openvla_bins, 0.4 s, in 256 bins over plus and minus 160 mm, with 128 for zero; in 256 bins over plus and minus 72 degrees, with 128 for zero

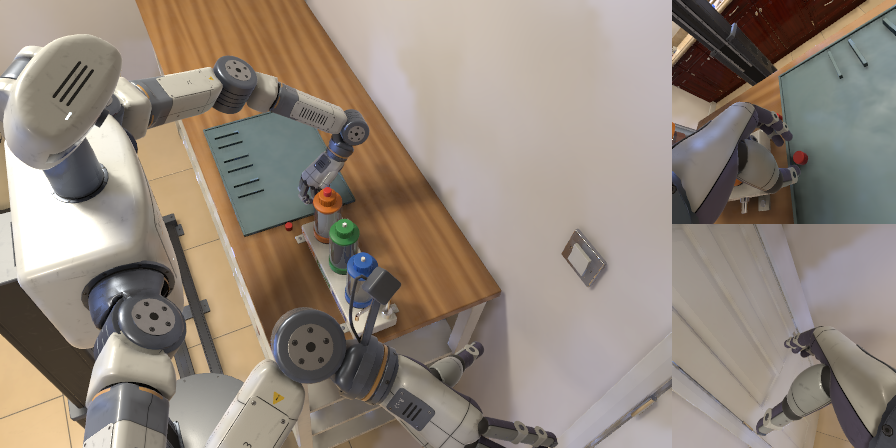R 180 179 616, 81 2 58, 43 66 -62, 96, tips 15 -12 123, 21 106 124, 4 106 125, -13 107 122, -28 104 102. L -53 -82 1561, -1 59 81, 80 -48 36, 34, tips 15 -23 125, 24 -71 125, 7 -72 126, -10 -41 66, -21 -39 59. Base. Camera 1269, 1 -59 -81

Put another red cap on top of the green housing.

128 128 128 128 128 128 255 128 128 128 128 128 128 128 128 128 128 128 128 128 128 128 128 141 144 128 130 131 89 128 128 128 128 128 128 128 128 128 128 128 128 128 128 128 128 128 128
